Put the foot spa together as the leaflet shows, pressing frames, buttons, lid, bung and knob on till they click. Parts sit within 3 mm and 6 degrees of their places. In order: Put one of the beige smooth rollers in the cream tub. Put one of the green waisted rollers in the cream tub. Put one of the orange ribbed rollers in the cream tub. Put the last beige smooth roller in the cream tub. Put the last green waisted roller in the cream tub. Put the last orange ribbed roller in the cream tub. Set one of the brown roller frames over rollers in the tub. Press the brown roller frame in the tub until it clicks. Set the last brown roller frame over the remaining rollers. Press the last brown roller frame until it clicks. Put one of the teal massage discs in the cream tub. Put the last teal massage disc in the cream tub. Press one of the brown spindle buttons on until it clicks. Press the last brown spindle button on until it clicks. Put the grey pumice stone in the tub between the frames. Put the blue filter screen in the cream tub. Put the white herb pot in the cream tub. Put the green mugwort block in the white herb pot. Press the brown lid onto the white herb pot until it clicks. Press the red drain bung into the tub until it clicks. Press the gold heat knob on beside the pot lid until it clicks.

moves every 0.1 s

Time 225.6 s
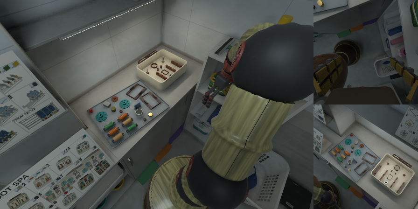C554 R581656374500600499584500554132e544534292

R500498498
B501497503
B502490511
R500499500 B505480522
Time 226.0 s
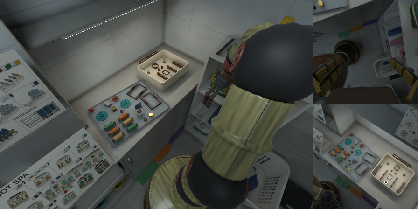C553 R582656374500600500584500554132e545533292

B508470533
B510460543
B513452552
B515444560
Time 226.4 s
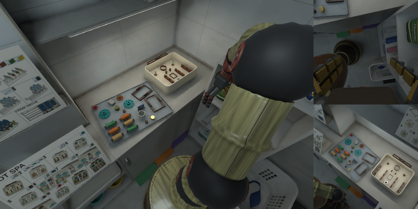C553 R581656374500600499584500554132e543534291

B517439566
B519434571
B520432574
B520431575
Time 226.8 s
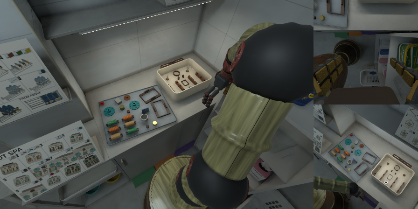C554 R581656374500600499584501554132e542534290

B520432575
B519434572
B518438567
B516443561
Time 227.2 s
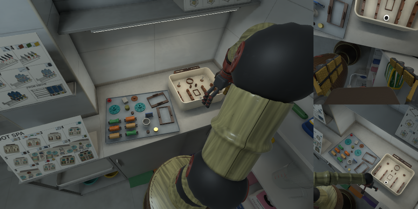C554 R580656374500600499584501554132e543534291

B514450554
B511458545
B508467535
B505477525
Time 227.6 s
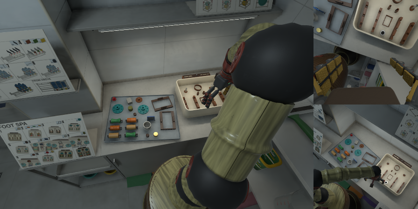C554 R580656373500600499584501554132e542533289

B503488513
hold
hold
hold
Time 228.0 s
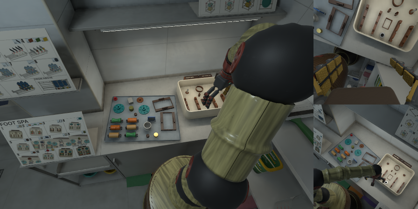C554 R581656373500600499584500554132e544533291

hold
hold
hold
hold
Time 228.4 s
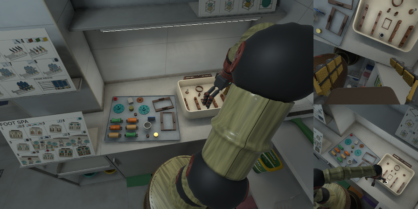C554 R581656374500600499584501554132e544534292

R498499498500500500460
R491502498500501500460
R481506498500502500460
R467511497500504500500
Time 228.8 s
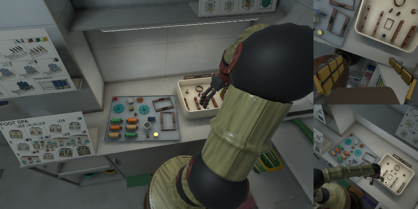C554 R576658374500600499585501552124e543534292

R457515496501506500460
R450518495501506500460
R448518495500506501460
R448519496500506501500
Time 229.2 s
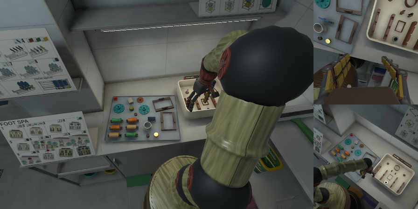C554 R559665373501600499589499545094e539534291

R448520496500507501500
R448519496501507501500
R448519495501506502500
R448519495500506502500
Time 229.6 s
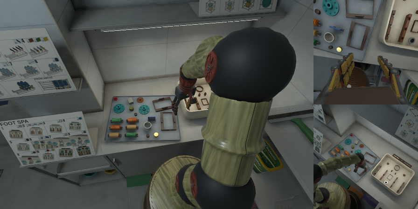C554 R535675371501600500593499536072e535535293

R448519496500506502500
R447520496500507501500
R448520495500507501500
R448519496501506502500
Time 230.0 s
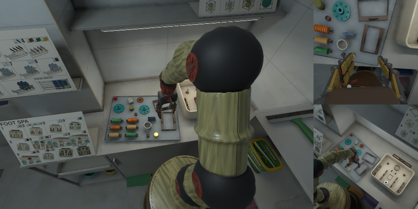C554 R514683370502600499596499526072e529538298

R448519496501506502500
R448519496500507502500
R448519496500507502500
R448519497500506502500
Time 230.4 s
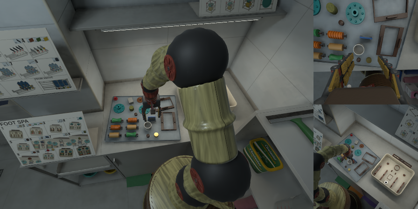C554 R493692368501600499599499517072e520542305

R448519497500506501500
R448520496500507501500
R449520496500507502500
R452522496500506502500
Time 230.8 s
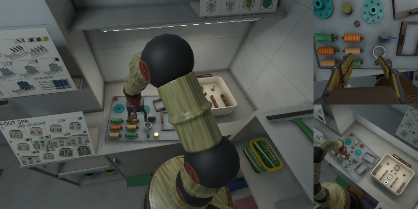C554 R472700367501600499600499508072e508548312

R458522498501505502500
R471522498
R484518499500502502500
R495510500
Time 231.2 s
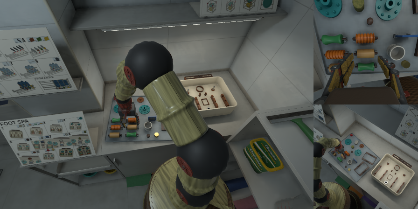C554 R461709366501600500600499503072e499554317

hold
hold
R502499499
hold
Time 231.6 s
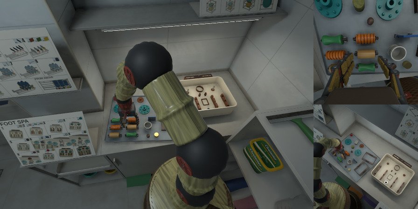C554 R461709366500600500600500503072e498555317

hold
R502498500
hold
R502497500
hold
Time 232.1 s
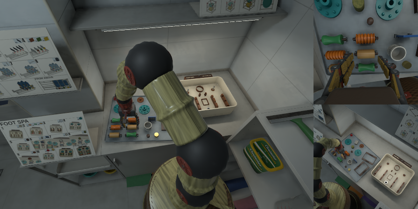C554 R461709366500600500600500503072e499555317

hold
hold
R502491501
R502485502
R502494502
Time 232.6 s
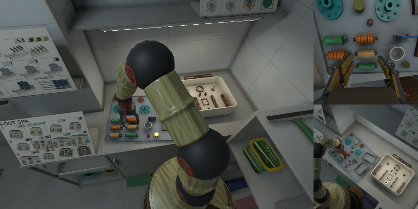C554 R461706367500600500600500503072e500553316

R502510501
R501513501500500499500
R501505501
hold
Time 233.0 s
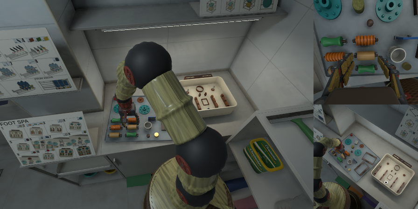C554 R461710367501600500600499503072e498555318

hold
hold
hold
R500492500
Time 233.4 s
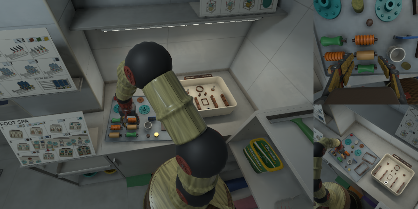C554 R461710367500600500600500503072e498555318

R500486500500501500500
R498488502500505501500
R496497504500508500500
R496506506500507500500
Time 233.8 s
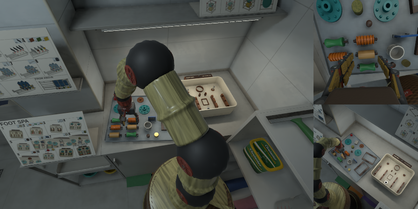C554 R460707368500600500600500497072e499554317

R497510504500505500500
R500507501
hold
hold
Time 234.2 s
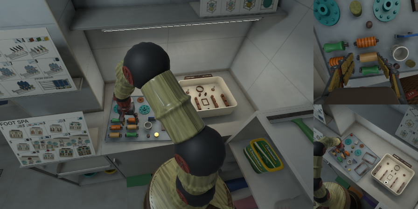C554 R459710369500600500600500492072e498556318

hold
hold
hold
R505502498
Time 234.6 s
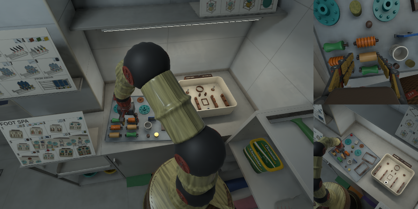C554 R459710369500600500600500493072e497556319

R508506495
R508511496
R504513499
R502513500
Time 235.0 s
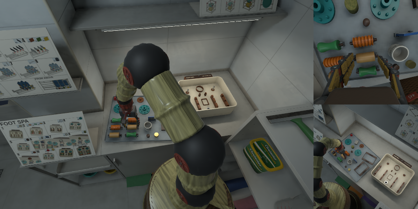C554 R461714368500600500600500493072e497558321

R501510500
R501505500
hold
hold
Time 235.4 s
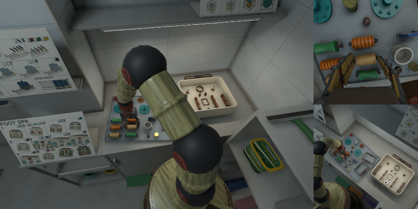C554 R461717368500600500600500493072e496560322

R501498499500500500479
hold
hold
hold
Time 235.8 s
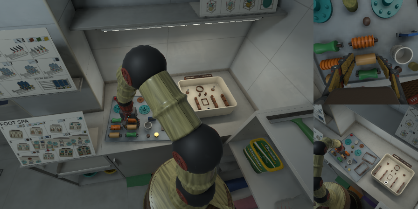C554 R461717368500600500600500493070e496560322

hold
hold
hold
hold
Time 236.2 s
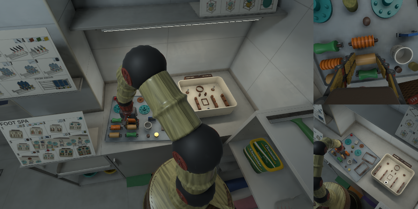C554 R461717368500600500600500493060e496560322

hold
hold
R502488499
R502476499
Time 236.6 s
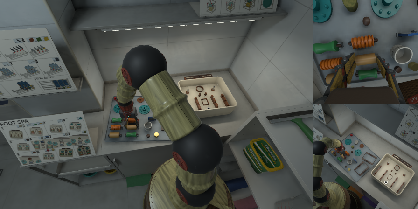C554 R462716367501600500600499493060e496559321

R502460501
R506450501
R517448506
R529454511499499500500
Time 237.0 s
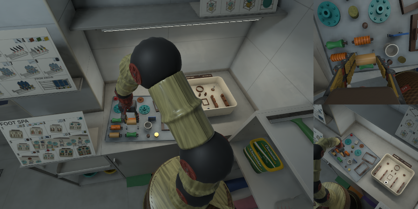C554 R464698369500600501600500493060e504549313

R542468516499498500500
R550482520500498499500
R556493521500498499500
R557497520500497499500
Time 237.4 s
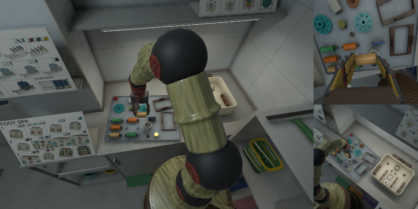C554 R482690376499600500600501495060e515544311

R557498520
R557498521500498499500
R557499521500498498500
R557499521501497498500
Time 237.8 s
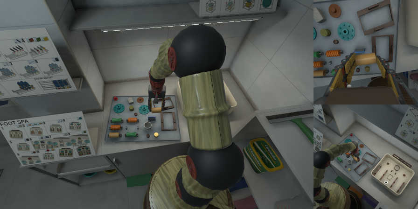C554 R505689385499600499600501499060e523544314

R556499521
R556498521501498499500
R556498520500498499500
R557498520500497499500
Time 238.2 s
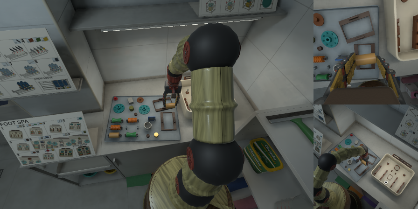C554 R524689392499600500600501501060e532546319

R556499521
R556499521501498498500
R556498520501498498500
R556498520501497499500
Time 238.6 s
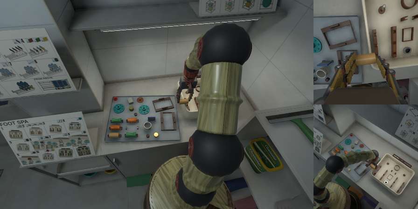C554 R549689402499600499600501505060e541549324

R556498520500497499500
R556498520
R555498520501498499500
R555498520501498499500
